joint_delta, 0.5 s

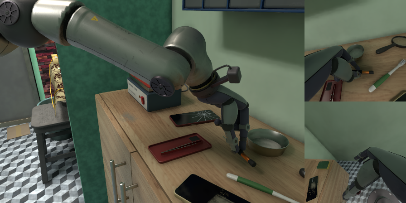R joints -32 18 101 126 -56 -40, 484 -56 246, 44 46 -77, 36 -88 -31, 106, tips 16 -12 136, 28 115 137, 5 116 138, -18 116 134. L joints 2 61 54 -52 37 84, 783 320 44, 19 -29 -94, -64 -76 10, 0, tips 16 -40 137, 23 -59 139, 5 -33 86, -11 -28 74. Camera 659 -131 337, -14 91 -39, 99 14 -2

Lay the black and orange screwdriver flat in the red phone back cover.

R500500500500500501500 L538409617662364182500t501494498i500504498m500500502r500500504
